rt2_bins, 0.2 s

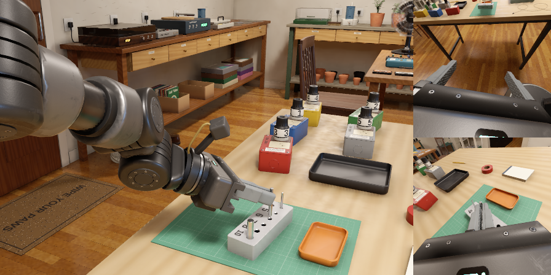R 642 -645 74, 70 -57 -43, -63 -77 0, 5. L 418 91 131, 33 -80 -50, -93 -19 -31, 110. Camera 107 -892 385, 78 53 -34, 56 -83 0

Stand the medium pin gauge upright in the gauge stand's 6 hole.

0 127 128 125 128 128 128 255 128 128 128 128 128 128 0
